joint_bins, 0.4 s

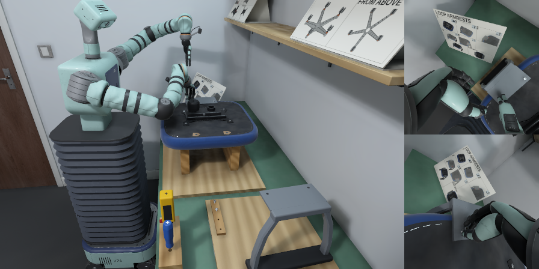R joints 74 12 -54 91 77 -89 54, 441 151 271, 0 0 -100, 57 82 0, 5, tips 12 30 105, 20 48 106, 5 47 106. L joints 97 84 -67 102 -108 124 -85, 440 270 452, 6 -68 -73, 7 -73 68, 52, tips 12 -7 104, 18 -72 105, 3 -71 105. Torso joints 297. Base. Camera 472 -1149 767, 3 88 -48, 100 -3 0

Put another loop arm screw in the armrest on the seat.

127 128 128 127 127 129 127 8 128 128 128 128 128 128 128 128 128 128 128 128 128 128 128 128 163 128 128 128 128 128 128 128 128 128 128 128 128 128
